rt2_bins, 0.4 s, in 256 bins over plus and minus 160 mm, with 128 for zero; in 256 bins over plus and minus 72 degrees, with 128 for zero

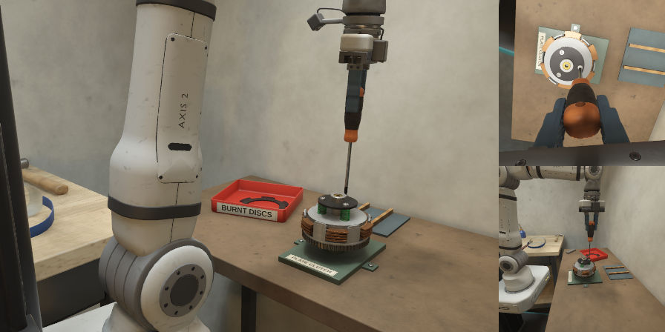R 484 36 291, -1 1 -100, 90 43 0, 31. Camera -158 -445 384, 61 75 -26, 78 -63 2

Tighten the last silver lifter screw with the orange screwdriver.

0 126 126 124 128 128 62 255
